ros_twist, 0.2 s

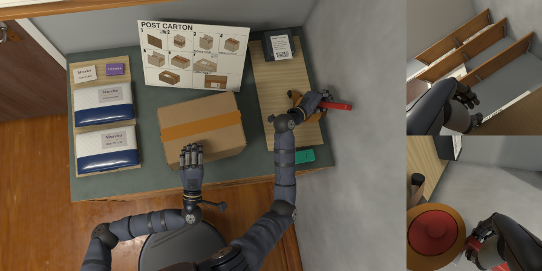R 392 -812 971, -40 -78 -48, 79 -56 24, 16, tips 15 31 124, 21 63 125, 5 62 124, -12 60 119, -27 59 109. L 430 -300 1067, 86 -44 -28, -24 13 -96, 15, tips 15 -32 124, 21 -62 125, 4 -62 125, -13 -63 122, -28 -65 109. Base. Camera 262 -232 2034, 20 -10 -97, -44 -90 0

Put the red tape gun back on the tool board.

right_twist: {linear: {x: -0.041, y: 0.005, z: -0.073}, angular: {x: 0.40, y: -0.63, z: -0.58}}
right_gripper: {position: 0.001}
right_thumb: {thumb_x: 0.000, thumb_y: 0.000, thumb_z: 0.000}
right_index: {index_x: 0.000, index_y: 0.000, index_z: 0.000}
right_middle: {middle_x: 0.000, middle_y: 0.000, middle_z: 0.000}
right_ring: {ring_x: 0.000, ring_y: 0.000, ring_z: 0.000}
right_little: {little_x: 0.000, little_y: 0.000, little_z: 0.000}
left_twist: {linear: {x: 0.000, y: 0.000, z: 0.000}, angular: {x: 0.00, y: 0.00, z: 0.00}}
left_gripper: {position: 0.027}
left_thumb: {thumb_x: 0.000, thumb_y: 0.000, thumb_z: 0.000}
left_index: {index_x: 0.000, index_y: 0.000, index_z: 0.000}
left_middle: {middle_x: 0.000, middle_y: 0.000, middle_z: 0.000}
left_ring: {ring_x: 0.000, ring_y: 0.000, ring_z: 0.000}
left_little: {little_x: 0.000, little_y: 0.000, little_z: 0.000}
cmd_vel: {linear: {x: 0.000, y: 0.000}, angular: {z: 0.00}}
